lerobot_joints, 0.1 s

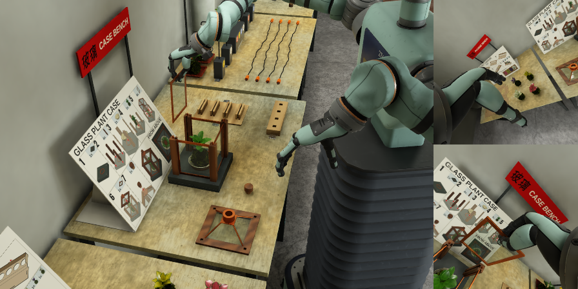R joints 93 54 -85 96 81 -88 118, 591 -166 330, 14 2 -99, 92 -36 12, 0, tips 13 36 104, 18 44 105, 3 44 105. L joints -17 95 49 121 122 -98 61, 354 407 452, 0 0 -100, -100 0 0, 81, tips 13 10 103, 18 -89 104, 3 -89 105. Torso joints 343. Base. Camera 559 1046 1007, -5 -79 -61, -100 8 -2
{"right_j1.pos": 93.0, "right_j2.pos": 53.7, "right_j3.pos": -84.7, "right_j4.pos": 95.9, "right_j5.pos": 80.9, "right_j6.pos": -88.4, "right_j7.pos": 118.5, "right_grip.pos": 0, "right_thumb_x.pos": 13.0, "right_thumb_y.pos": 35.9, "right_thumb_z.pos": 103.6, "right_index_x.pos": 17.5, "right_index_y.pos": 44.5, "right_index_z.pos": 104.7, "right_middle_x.pos": 2.8, "right_middle_y.pos": 44.4, "right_middle_z.pos": 104.9, "left_j1.pos": -16.6, "left_j2.pos": 95.0, "left_j3.pos": 49.1, "left_j4.pos": 120.8, "left_j5.pos": 122.1, "left_j6.pos": -97.6, "left_j7.pos": 60.8, "left_grip.pos": 100, "left_thumb_x.pos": 12.7, "left_thumb_y.pos": 10.3, "left_thumb_z.pos": 103.3, "left_index_x.pos": 17.8, "left_index_y.pos": -89.0, "left_index_z.pos": 104.3, "left_middle_x.pos": 3.5, "left_middle_y.pos": -89.5, "left_middle_z.pos": 105.3, "t1.pos": 343.0, "forward.pos": 0.0, "left.pos": 0.0, "turn_left.pos": 0.0}

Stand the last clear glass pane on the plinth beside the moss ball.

{"right_j1.pos": 93.4, "right_j2.pos": 51.7, "right_j3.pos": -85.8, "right_j4.pos": 94.8, "right_j5.pos": 80.2, "right_j6.pos": -87.8, "right_j7.pos": 119.9, "right_grip.pos": 0, "right_thumb_x.pos": 20.7, "right_thumb_y.pos": 77.1, "right_thumb_z.pos": 71.0, "right_index_x.pos": 15.3, "right_index_y.pos": 15.6, "right_index_z.pos": 84.7, "right_middle_x.pos": 4.9, "right_middle_y.pos": 27.7, "right_middle_z.pos": 94.2, "left_j1.pos": -16.6, "left_j2.pos": 95.0, "left_j3.pos": 49.2, "left_j4.pos": 120.9, "left_j5.pos": 122.2, "left_j6.pos": -97.6, "left_j7.pos": 61.0, "left_grip.pos": 100, "left_thumb_x.pos": 12.7, "left_thumb_y.pos": 10.3, "left_thumb_z.pos": 103.3, "left_index_x.pos": 17.8, "left_index_y.pos": -89.0, "left_index_z.pos": 104.3, "left_middle_x.pos": 3.5, "left_middle_y.pos": -89.5, "left_middle_z.pos": 105.3, "t1.pos": 343.1, "forward.pos": 0.0, "left.pos": 0.0, "turn_left.pos": 0.0}
